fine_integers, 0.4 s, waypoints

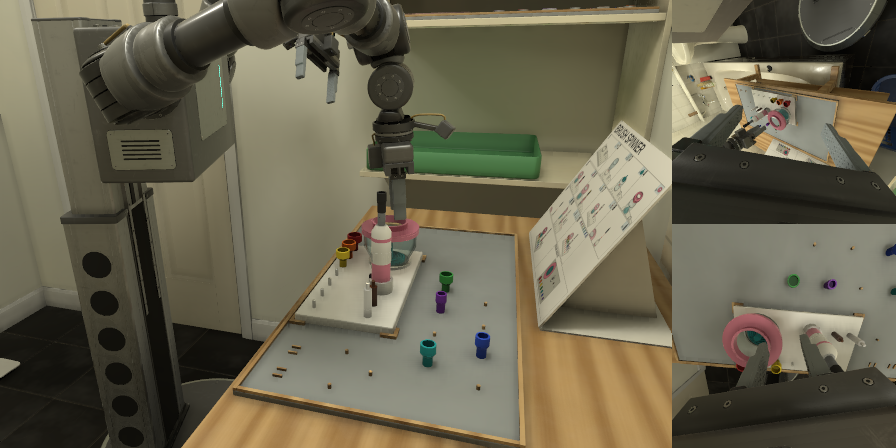R 499 -219 155, 7 1 -100, 3 -100 -1, 44. L 339 136 331, -6 -60 -80, 51 67 -53, 110. Base. Camera 420 -1072 440, -3 94 -35, 100 3 -2
49886,-21852,15490,-31315,-511,-1126,4380,33943,13594,33115,7935,27642,-9378,11000,0,0,0

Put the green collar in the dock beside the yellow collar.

58155,-25224,7753,-30840,6754,-1254,4379,33983,13578,33110,7940,27650,-9377,11000,-4,0,-3
